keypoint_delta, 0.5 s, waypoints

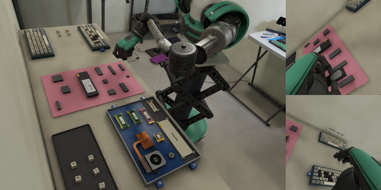R -89 330 1023, 0 100 0, -99 0 -16, 96, tips 15 -12 123, 21 106 124, 4 106 125, -13 107 122, -28 104 102. L -25 552 857, 0 100 1, 87 0 49, 9, tips 17 -31 106, 18 -64 108, 7 -45 63, -10 -43 56, -22 -42 51. Base. Camera 620, 9 67 73, 99 -14 0

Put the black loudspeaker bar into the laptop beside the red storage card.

R500500500 L520451459496501486506501513t500493498i501507497m500500500r500501500l501501501 B500500500
